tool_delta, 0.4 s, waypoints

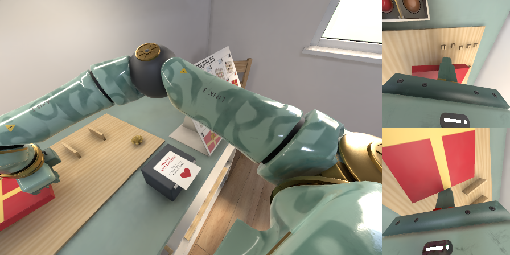R -381 370 216, -30 91 29, -66 -41 63, 0. L -521 367 72, -30 91 28, -66 -41 63, 0. Base. Head -46 42. Camera 1240, 0 67 75, 100 0 0

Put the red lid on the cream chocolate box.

R503500499500500500500 L498499499500499500500 B495508515 E501500
